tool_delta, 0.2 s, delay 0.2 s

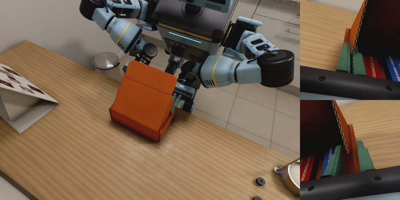R -83 578 512, -45 31 -84, -88 0 47, 26. L 103 577 408, -47 23 -85, -88 0 48, 2. Base. Camera 1474, 3 78 62, 100 -4 0

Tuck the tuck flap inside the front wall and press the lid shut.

R508500481501467499500 L499499501500499500498 B500500500
